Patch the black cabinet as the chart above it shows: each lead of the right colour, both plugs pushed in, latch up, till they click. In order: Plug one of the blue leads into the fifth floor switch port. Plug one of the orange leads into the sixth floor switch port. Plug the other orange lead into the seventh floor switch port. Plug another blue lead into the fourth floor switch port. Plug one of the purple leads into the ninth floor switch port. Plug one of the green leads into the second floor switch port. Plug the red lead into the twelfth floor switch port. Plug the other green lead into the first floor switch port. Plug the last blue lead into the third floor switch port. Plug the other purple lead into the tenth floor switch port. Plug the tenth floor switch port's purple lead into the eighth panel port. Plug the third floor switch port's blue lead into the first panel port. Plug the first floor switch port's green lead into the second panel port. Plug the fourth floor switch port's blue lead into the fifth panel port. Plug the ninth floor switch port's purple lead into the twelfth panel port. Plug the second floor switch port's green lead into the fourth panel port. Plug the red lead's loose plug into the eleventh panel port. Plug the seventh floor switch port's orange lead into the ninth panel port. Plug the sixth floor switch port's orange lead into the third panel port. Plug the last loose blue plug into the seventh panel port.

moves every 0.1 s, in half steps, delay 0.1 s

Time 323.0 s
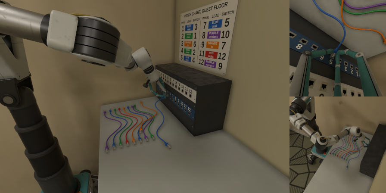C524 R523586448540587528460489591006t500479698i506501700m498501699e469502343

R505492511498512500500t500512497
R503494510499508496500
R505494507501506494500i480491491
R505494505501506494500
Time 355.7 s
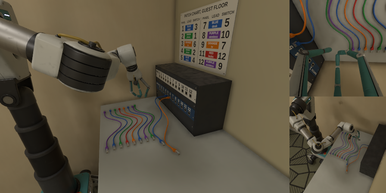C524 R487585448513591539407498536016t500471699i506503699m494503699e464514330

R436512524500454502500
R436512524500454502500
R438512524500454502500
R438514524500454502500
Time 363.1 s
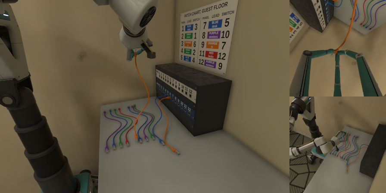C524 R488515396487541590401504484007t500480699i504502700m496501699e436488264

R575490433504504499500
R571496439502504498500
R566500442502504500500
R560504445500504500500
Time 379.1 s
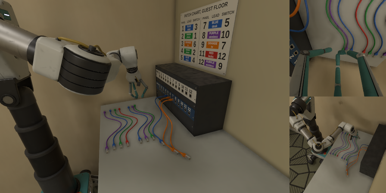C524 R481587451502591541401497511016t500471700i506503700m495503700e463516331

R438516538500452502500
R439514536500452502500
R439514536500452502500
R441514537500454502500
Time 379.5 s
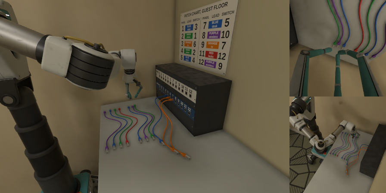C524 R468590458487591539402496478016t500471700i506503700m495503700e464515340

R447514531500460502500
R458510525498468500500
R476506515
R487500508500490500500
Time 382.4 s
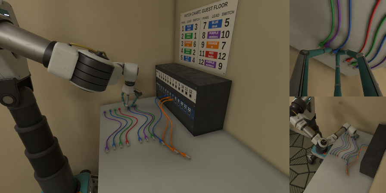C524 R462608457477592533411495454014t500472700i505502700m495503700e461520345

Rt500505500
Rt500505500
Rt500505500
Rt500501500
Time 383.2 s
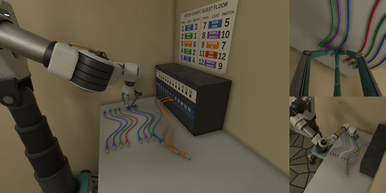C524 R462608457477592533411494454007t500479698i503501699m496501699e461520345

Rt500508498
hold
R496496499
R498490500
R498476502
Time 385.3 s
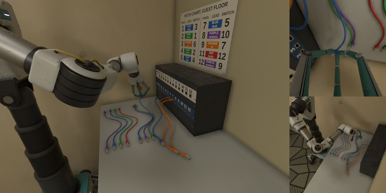C524 R489587458514583555405496530007t500479699i504502699m495501699e458525329

R545478494509546493500
R543478494509546493500
R544480490509546491500
R546480490509546491500
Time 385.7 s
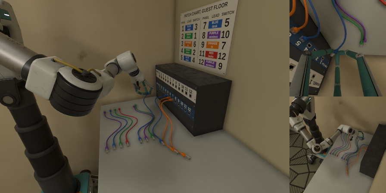C524 R498583456529579553414497551007t500479699i504502699m495501699e455529329

R548484490507546491500
R551494495505542491500
R557514499505534493500
R556528505503524494500
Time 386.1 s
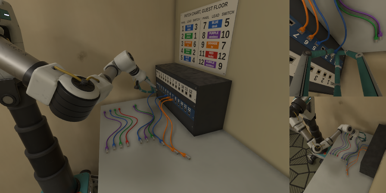C524 R509581454548575546432498574007t500479699i504502699m495501699e451535334

R549536508
R533528508
R517516506500502498500
hold
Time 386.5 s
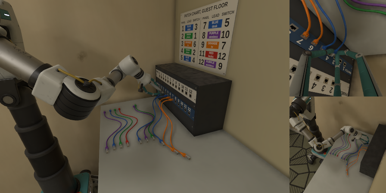C524 R517586455552574543438498579007t500479699i504502699m495501699e450537338

hold
hold
hold
R504498503497502504500
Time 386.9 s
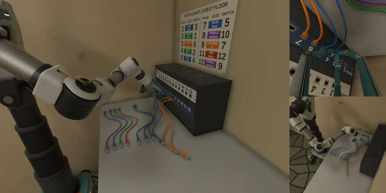C524 R518587455553573543439498579007t500479699i504502699m496501699e450537338

R507498505497504508500
R511496506497504508500
R508500501
R506502497
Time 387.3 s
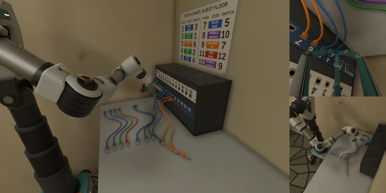C524 R519587456551576541440497580007t500479699i504502699m496501699e451535341

R505506493
hold
hold
Rt500508498i485492493m515493494
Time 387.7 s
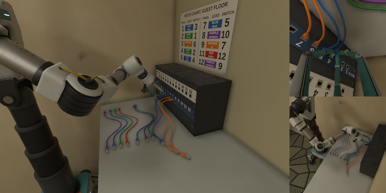C524 R520588455551576541440497580007t500480698i504502700m496501699e451535340

Rt500510497i483491492m516492493
Rt500511497i482490491m518491492
Rt500511497i481489491m519490491
R500498502497502506500
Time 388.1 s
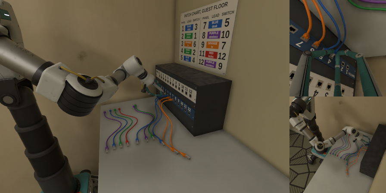C524 R520588455551576541440497580006t500480698i504502700m496502699e451535340

R501496504494506515500
R503492506491510523500
R505490509490514527500
R505488511490516529500t500509498i483491492m516491493
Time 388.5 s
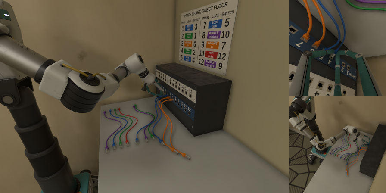C524 R520588455546581536444495582006t500481698i504502700m496502699e453532345

R504484513490518531500t500507498i485492493m514492494
R504482515492520527500t500509497i482491492m515491493
R504484515496522518500t500511497i480490491m517490492
R502486514499520508500t500512496i479490490
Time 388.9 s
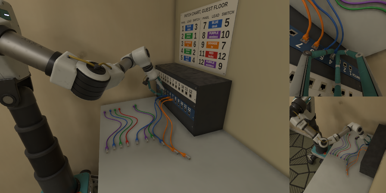C524 R521586456535590527454491588006t500480698i505501700m497501699e456527355

R502490512498516502500
R505492511498510498500
R507494511501508496500
R507494509501506494500m517491492
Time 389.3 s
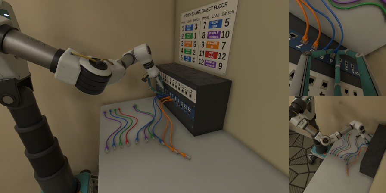C524 R521586457535591523463491592006t500479698i506501700m498501699e455526359

R507494509503506492500
R507494509501506492500
hold
hold
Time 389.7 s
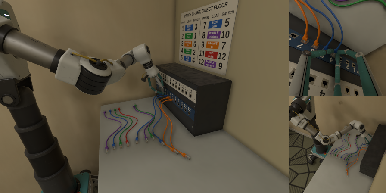C524 R522585457538590522466492594006t500479698i506500700m498500699e455527359

R503496504
hold
hold
Rt500494500i500503500m496503501
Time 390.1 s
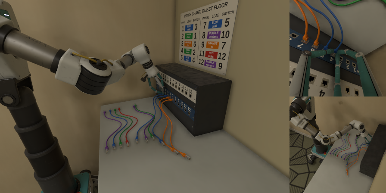C524 R522585457539590521467492594006t500479698i506500700m498500699e455527360

hold
Rt500494500
Rt500498500m498502500
Rt500501500m496503501
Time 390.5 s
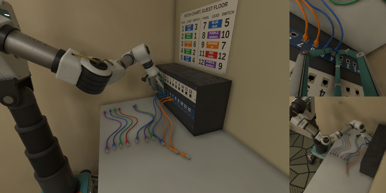C524 R522585458539589522466492594014t500472698i507503700m496502699e455527360

Rm494503501
Rm493503502
Rt500501500m493503502
Rm492503502
Rm492502502
hold
Rm492501502
Rm492500502
Rm493500502
R496498501498498500500t500502502i496498500m504498500
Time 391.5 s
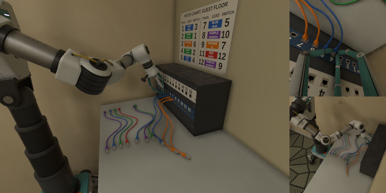C524 R522585458539589522466492594014t500475698i506503700m494503700e455527359

R486502496494492499500
R477504491490488499500t500503500i496498499
R467508488486484498500t500506500
R469506488488486498500
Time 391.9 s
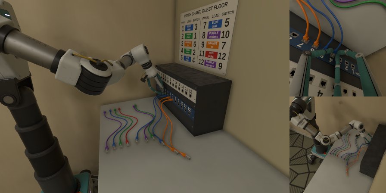C524 R520586456539590520462496592010t500477699i505502701m495502701e455527358

Rt500513495i480490490m520489490
Rt500527489i464480479m537480478
Rt500522491i465482481m536482480
Ri467484482m534483481
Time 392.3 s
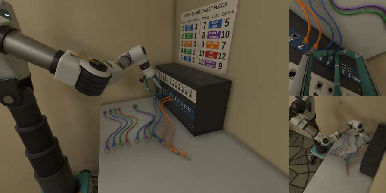C524 R517587455539590519457500590003t500485698i503498699m496499699e455528357

R496496499t500524490i462482478m538481477
Rt500525490m539481477
R498498500t500526490i461481477m540480476
R500498500t500525490i462482478m539481477
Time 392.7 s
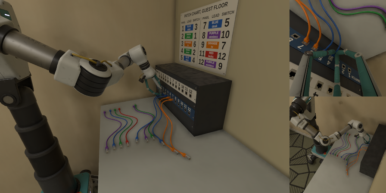C524 R517587455538590519457500590003t500484698i503498699m497499699e455528357

Rt500520493i467485483m533484482
R504496503t500514495i474489488m526488487
R507494505m525488488
R509492507t500515495i473489487m527487487
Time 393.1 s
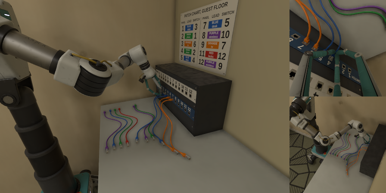C524 R517587455538591518457500590003t500484698i504498699m497499699e455528357

R513492508t500516495i472488486m528486486
R515494508t500510497i478492491m521490490
R517494508t500504499i485496495m514494494
R519494507t500502500i486497496m511496496
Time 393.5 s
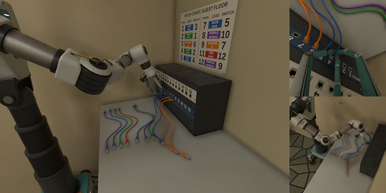C524 R519586455538591518457500590003t500485698i505498700m498499700e455527358

R523494507t500504499i484496494m512495495
R523494507t500505499i480494493m511494495
R527494508500500498500t500506499i478493492m512493494
R527496508t500507498i477493490m513492493
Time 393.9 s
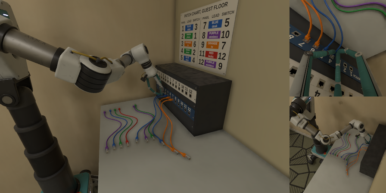C524 R520586456537591518458500591004t500485697i509499701m501500699e456526360

Rt500507498i475492490m514491493
R521498507t500508498i474491489m516490492
R508500501t500509497i473490488m518489491e507494493
R500500500t500511497i472489487m519488490e506498489
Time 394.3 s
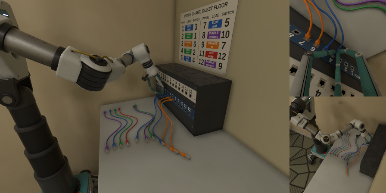C524 R521586456537591518458500591003t500486697i508499701m501500699e456525361

R494500497t500512496i470488486m520488489
R490500497t500513496i469488486m522487488
R490502497t500514495i468487484m523487487
R490502497t500515495i467486484m524486486
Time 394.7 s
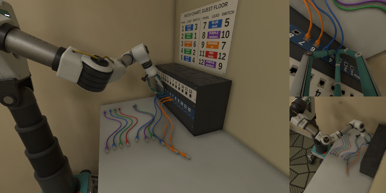C524 R521586456538590518458500591002t500486697i507499701m500499699e456525359

Rt500516494i466486482m526485485
Rt500517494i465485482m527485484
Rt500511496i471489486m522488488
Rt500505499i478492491m516492493
Rt500500501i485496494m509496496
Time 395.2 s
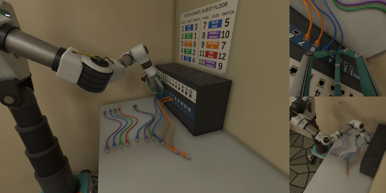C524 R520586456539590519457500590002t500486697i507499701m499499699e456525358

hold
R492502499
Rt500488500i499504498m496503500
Rt500488499
Rt500487499
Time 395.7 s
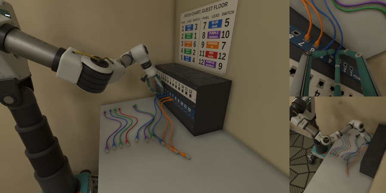C524 R520586456538591518457500590012t500475698i505503700m494502700e456526358

Rt500494501
Rt500499502
Rt500502502
Rt500503502
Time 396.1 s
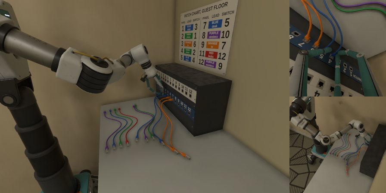C524 R519586456538591518457500590016t500471699i506503699m494503700e456526358

Rt500501501
hold
Rt500499499
hold
hold
Rt500499500
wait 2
R484480498
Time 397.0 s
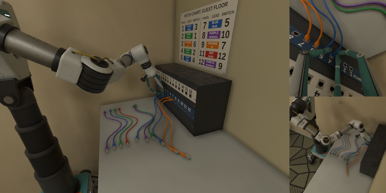C524 R520586456538591518457500590016t500471699i506503699m494503700e456526358

R471462494
R460450481500508500500
R457454462500520500500
R463472445500532500500
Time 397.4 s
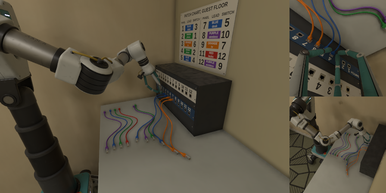C524 R514579453539590517461500592016t500471699i506504699m494503700e457526355

R471490432500540502500
R478502424500544502500
R480508423500546502500
R482512421500546500500
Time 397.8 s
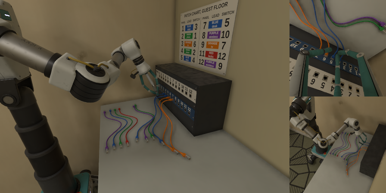C524 R511579440541591508485499599016t500471699i506504699m494503700e454531349

R482514421500546500500
R484516421502546500500
R484516421502546500500
R482518421500546500500
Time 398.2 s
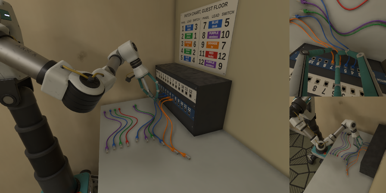C524 R508582425541591497512498599016t500471699i506504699m494503700e450536343

R484516421500548500500
R484516421500548500500
R484516421500546500500
R484516421500546500500
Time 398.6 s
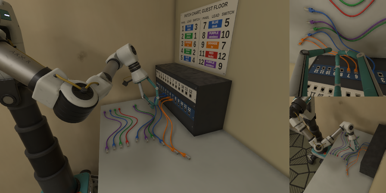C524 R506585411539591487538497592016t500471699i506504699m494503700e446541338

R484516421500546500500e478518469
R484516421500546500500
R484516421500546498500
R484516419500546498500
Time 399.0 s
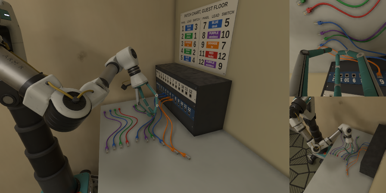C524 R503588396534591477562496579016t500471699i506504699m494503700e442544332

R486516420500546498500e483510461
R486516420502546500500e503490448
R486516422500546500500e516474438
R488512434500538500500e518470442
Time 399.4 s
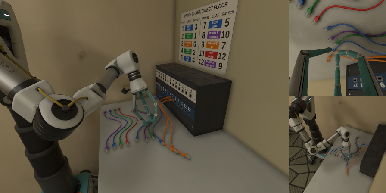C524 R501591383528591471579495562016t500471699i506504699m494503700e440546327

R490510450500530500500e512476457
R493504473500518500500e505486474
Re504492486
R496498497
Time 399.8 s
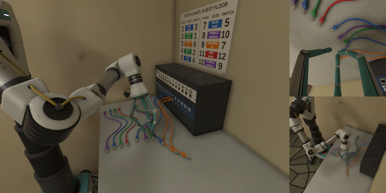C524 R500593375523591466588495548016t500471699i506504699m494503700e442541319

hold
hold
R492512511
R487526521502502500500
R484542528502504500500
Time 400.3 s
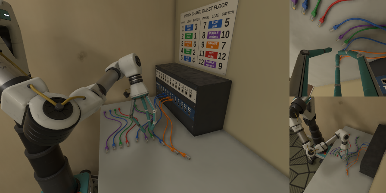C524 R500593375523591466588495547016t500471699i506504699m494503700e443541319

R482548530
R485548522
R490542515
R495526507
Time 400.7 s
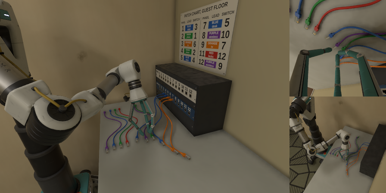C524 R497602379522592466589495546016t500471699i506504699m494503700e440545323

hold
hold
hold
hold
